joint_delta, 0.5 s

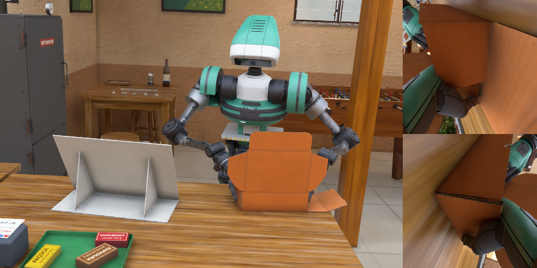R joints 51 25 -59 90 58 -40 -76, 572 50 806, 72 16 -67, -26 97 -4, 7, tips 13 33 124, 21 54 123, 5 57 124, -12 56 121, -27 58 109. L joints 2 49 -4 111 65 -42 -89, 525 284 802, 74 18 -65, -16 98 9, 0, tips 15 -42 122, 19 -55 124, 4 -52 123, -13 -52 122, -28 -54 109. Torso joints 221. Base. Camera 2090 284 1461, -93 -24 -26, -26 96 4

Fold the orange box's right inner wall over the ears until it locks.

R480505489473542559417493t503509497i500501501m500501500r500499500l500500500 L510496491489502499494500t502475488i500522489m500506497r500500500l500499500 T499 B500500500
